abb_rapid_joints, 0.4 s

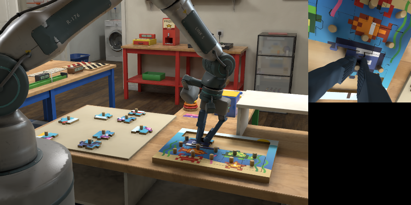R joints 27 50 87 12 49 -41, 583 -241 35, -2 18 -98, -9 98 18, 9. Torso joints 175. Base. Camera -434 -660 461, 83 49 -27, 50 -86 0
MoveAbsJ [27.1,50.5,86.5,11.5,49.0,-40.6], vmax, fine, tool0;
g_MoveTo 8.8;
Set_torso [174.7];
Set_base [0.0,0.0,0.0];

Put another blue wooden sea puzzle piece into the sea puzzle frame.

MoveAbsJ [27.1,50.8,86.5,11.6,48.9,-40.7], vmax, fine, tool0;
g_MoveTo 19.0;
Set_base [0.2,0.2,0.0];
